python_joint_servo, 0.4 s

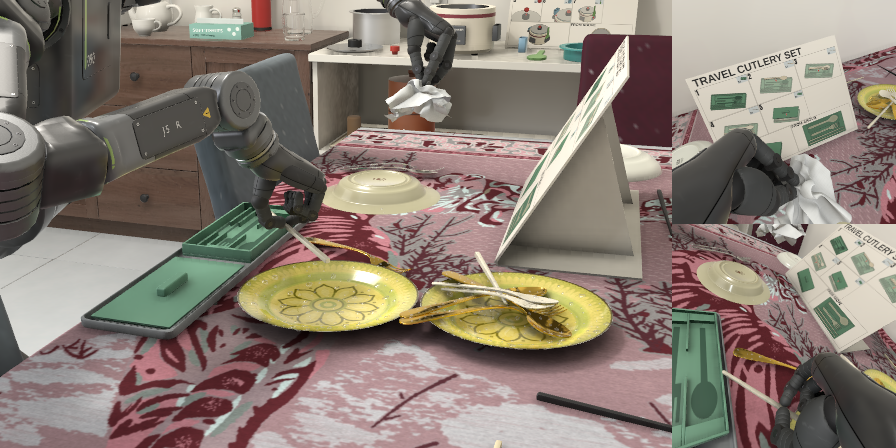R joints 37 65 -46 132 56 -59 30, 377 -178 809, -8 13 -99, 85 53 0, 0, tips 18 37 106, 19 53 108, 7 44 64, -10 42 57, -22 41 52. L joints 104 49 -98 91 102 -45 29, 579 153 954, -13 -40 -91, -95 31 0, 0, tips 15 -41 125, 24 -50 126, 3 -46 125, -10 -43 56, -22 -42 51. Torso joints 227. Base. Camera 479 -1302 1197, -3 95 -32, 100 3 -1
right.servo_j([0.643, 1.129, -0.801, 2.306, 0.980, -1.027, 0.530])
right.gripper.move(0.000)
right.move_thumb(0.018, 0.037, 0.106)
right.move_index(0.019, 0.053, 0.108)
right.move_middle(0.007, 0.044, 0.064)
right.move_ring(-0.010, 0.042, 0.057)
right.move_little(-0.022, 0.041, 0.052)
left.servo_j([1.823, 0.864, -1.718, 1.583, 1.777, -0.778, 0.500])
left.gripper.move(0.000)
left.move_thumb(0.015, -0.041, 0.125)
left.move_index(0.024, -0.050, 0.126)
left.move_middle(0.003, -0.046, 0.125)
left.move_ring(-0.010, -0.043, 0.056)
left.move_little(-0.022, -0.042, 0.051)
torso.move(0.227)
base.move(0.000, 0.000, 0.000)

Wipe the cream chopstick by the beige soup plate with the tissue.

right.servo_j([0.574, 1.197, -0.800, 2.294, 1.010, -0.916, 0.485])
right.move_thumb(0.018, 0.041, 0.105)
right.move_index(0.020, 0.049, 0.106)
right.move_middle(0.007, 0.044, 0.065)
right.move_ring(-0.011, 0.042, 0.057)
right.move_little(-0.021, 0.041, 0.052)
left.servo_j([1.823, 0.863, -1.718, 1.582, 1.777, -0.778, 0.500])
left.move_thumb(0.017, -0.060, 0.117)
left.move_index(0.021, -0.041, 0.122)
left.move_middle(0.005, -0.039, 0.121)
left.move_ring(-0.010, -0.042, 0.056)
left.move_little(-0.021, -0.042, 0.050)
